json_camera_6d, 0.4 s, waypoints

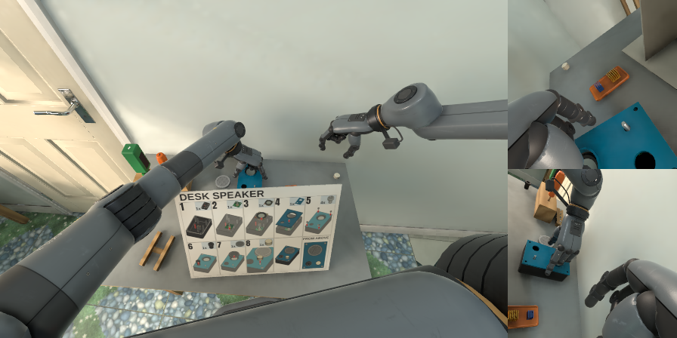R 240 -58 640, 0 57 82, -83 -45 32, 33, tips 17 12 124, 27 80 125, 6 44 75, -13 40 66. L -10 20 812, -2 60 80, -100 3 -5, 68, tips 17 12 122, 29 -101 125, 6 -44 75, -13 -40 66. Base. Head -11 54. Camera 732, 0 -58 -81
{"right": {"position": [0.240, -0.058, 0.640], "rotation": [-0.552, 0.684, -0.477, -0.834, -0.450, 0.319], "gripper": 0.033, "thumb": [0.017, 0.012, 0.124], "index": [0.027, 0.080, 0.125], "middle": [0.006, 0.044, 0.075], "ring": [-0.013, 0.040, 0.066]}, "left": {"position": [-0.010, 0.020, 0.812], "rotation": [0.054, 0.798, -0.600, -0.998, 0.030, -0.051], "gripper": 0.068, "thumb": [0.017, 0.012, 0.122], "index": [0.029, -0.101, 0.125], "middle": [0.006, -0.044, 0.075], "ring": [-0.013, -0.040, 0.066]}, "base": [0.000, 0.000, 0.000], "head": [-0.200, 0.948]}

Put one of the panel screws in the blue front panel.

{"right": {"position": [0.240, -0.058, 0.640], "rotation": [-0.552, 0.684, -0.477, -0.834, -0.450, 0.319], "gripper": 0.033, "thumb": [0.017, 0.013, 0.124], "index": [0.026, 0.080, 0.125], "middle": [0.006, 0.044, 0.075], "ring": [-0.013, 0.041, 0.067]}, "left": {"position": [-0.019, -0.062, 0.695], "rotation": [0.316, 0.755, -0.575, -0.949, 0.245, -0.200], "gripper": 0.068, "thumb": [0.017, 0.012, 0.122], "index": [0.029, -0.105, 0.124], "middle": [0.006, -0.044, 0.075], "ring": [-0.013, -0.041, 0.066]}, "base": [0.000, 0.000, 0.000], "head": [-0.198, 0.947]}
